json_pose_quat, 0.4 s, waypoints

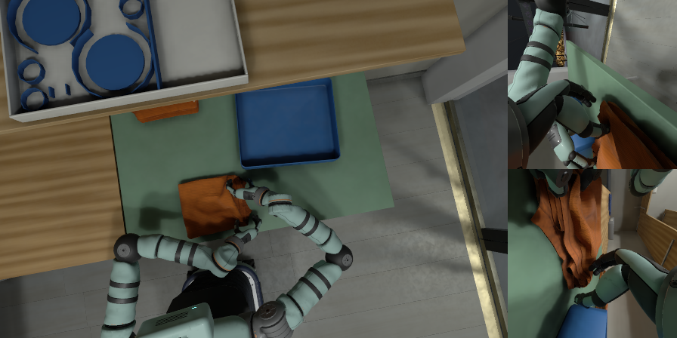R 602 -208 38, 64 11 -76, 0 99 14, 49, tips 12 9 104, 18 70 105, 3 70 105. L 465 -205 39, 64 4 -76, 0 100 5, 46, tips 12 -10 104, 18 -68 105, 4 -68 105. Base. Camera 505 -238 1244, 11 -2 -99, -18 -98 0
{"right": {"position": [0.602, -0.208, 0.038], "rotation": [0.340, 0.025, 0.938, 0.066], "gripper": 0.049, "thumb": [0.012, 0.009, 0.104], "index": [0.018, 0.070, 0.105], "middle": [0.003, 0.070, 0.105]}, "left": {"position": [0.465, -0.205, 0.039], "rotation": [0.342, 0.009, 0.939, 0.025], "gripper": 0.046, "thumb": [0.012, -0.010, 0.104], "index": [0.018, -0.068, 0.105], "middle": [0.004, -0.068, 0.105]}, "base": [0.000, 0.000, 0.000]}

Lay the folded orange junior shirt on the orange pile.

{"right": {"position": [0.602, -0.208, 0.020], "thumb": [0.012, 0.008, 0.104], "index": [0.018, 0.071, 0.105], "middle": [0.003, 0.071, 0.106]}, "left": {"position": [0.465, -0.206, 0.020], "rotation": [0.341, 0.009, 0.940, 0.026], "thumb": [0.013, -0.010, 0.104], "index": [0.018, -0.069, 0.105], "middle": [0.004, -0.069, 0.105]}}
